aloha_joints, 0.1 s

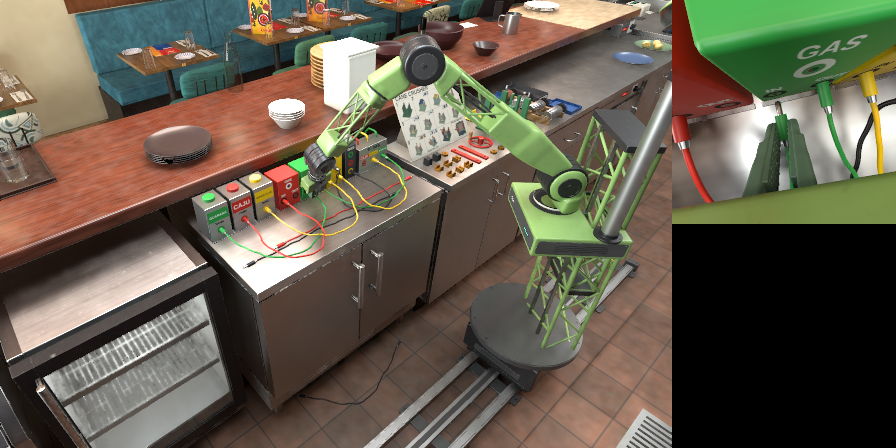R joints -4 48 94 -41 36 81, 967 -23 903, 18 -37 -91, -71 -69 14, 12. Torso joints 656. Base. Camera 760 1443 1913, 6 -79 -61, -100 -7 -1
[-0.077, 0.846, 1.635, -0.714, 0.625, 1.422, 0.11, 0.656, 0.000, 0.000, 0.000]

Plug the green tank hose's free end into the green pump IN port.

[-0.075, 0.847, 1.629, -0.710, 0.628, 1.414, 0.00, 0.656, 0.000, 0.000, 0.000]
